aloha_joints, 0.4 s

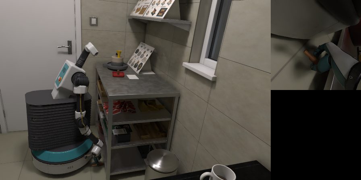R joints 19 11 46 66 -38 -139, 254 -258 31, 19 -21 -96, 13 97 -18, 38, tips 15 21 125, 23 73 126, 6 74 125, -10 40 66, -21 39 60. Torso joints 15. Base. Camera -244 -1648 1390, 49 79 -36, 87 -49 8
[0.336, 0.190, 0.803, 1.147, -0.671, -2.420, 0.39, 0.015, 0.021, 0.125, 0.023, 0.073, 0.126, 0.006, 0.074, 0.125, -0.010, 0.040, 0.066, -0.021, 0.039, 0.060, 0.015, 0.000, 0.000, 0.000]

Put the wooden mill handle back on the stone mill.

[0.453, 0.191, 0.574, 1.275, -0.646, -2.602, 0.40, 0.015, 0.021, 0.125, 0.023, 0.073, 0.126, 0.006, 0.074, 0.125, -0.010, 0.040, 0.067, -0.021, 0.039, 0.060, 0.015, 0.000, 0.000, 0.000]
